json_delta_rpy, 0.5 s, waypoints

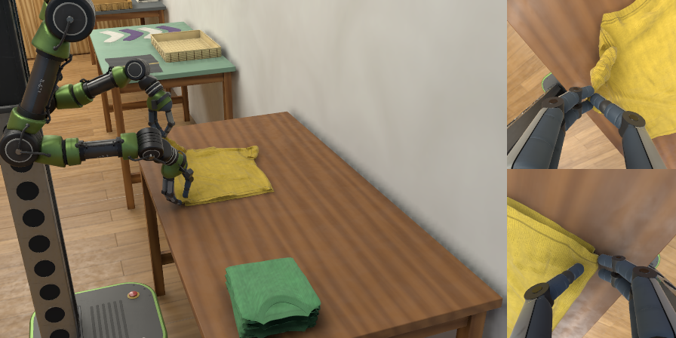R 322 -180 25, 10 7 -99, -84 -52 -12, 20, tips 0 -20 145, 12 18 146, -12 17 146. L 328 118 128, 1 0 -100, 78 -63 1, 0, tips 0 7 146, 12 -5 148, -12 -4 148. Base. Camera 62 -1770 876, 27 86 -43, 95 -31 -3

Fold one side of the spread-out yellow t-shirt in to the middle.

{"right": {"position": {"x": -2.4, "y": -0.7, "z": 14.9}, "rotation": {"roll": -0.8, "pitch": 1.6, "yaw": -0.8}, "grip": 0.17, "thumb": {"thumb_x": 0.0, "thumb_y": 0.1, "thumb_z": 0.3}, "index": {"index_x": 0.0, "index_y": 0.5, "index_z": 0.9}, "middle": {"middle_x": 0.0, "middle_y": 1.0, "middle_z": 0.3}}, "left": {"position": {"x": -16.5, "y": 0.9, "z": -1.3}, "rotation": {"roll": 0.0, "pitch": 0.0, "yaw": -1.9}, "thumb": {"thumb_x": 0.0, "thumb_y": -16.4, "thumb_z": -8.5}, "index": {"index_x": 0.0, "index_y": 14.7, "index_z": -6.8}, "middle": {"middle_x": 0.0, "middle_y": 13.7, "middle_z": -7.0}}, "base": {"forward": -0.1, "left": 0.0, "turn_left": 0.0}}
